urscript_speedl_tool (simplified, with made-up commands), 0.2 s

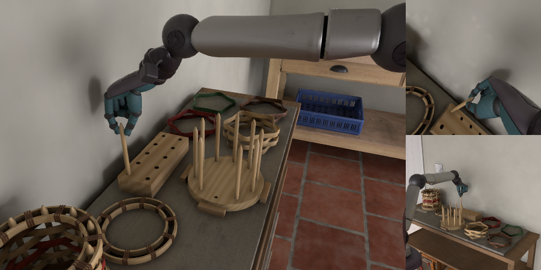R -161 351 605, -7 100 1, -97 -7 21, 0, tips 21 42 124, 21 62 126, 6 35 74, -9 33 67, -20 34 60. Base. Camera 525, 1 52 86, 100 -1 0

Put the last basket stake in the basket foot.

speedl(in_tool([0.004, -0.008, -0.088, 0.00, 0.00, 0.00]), a=5)
rq_move(255)
set_thumb([0.000, 0.000, 0.000])
set_index([0.000, 0.000, 0.000])
set_middle([0.000, 0.000, 0.000])
set_ring([0.000, 0.000, 0.000])
set_little([0.000, 0.000, 0.000])
set_base([0.000, 0.000, 0.00])
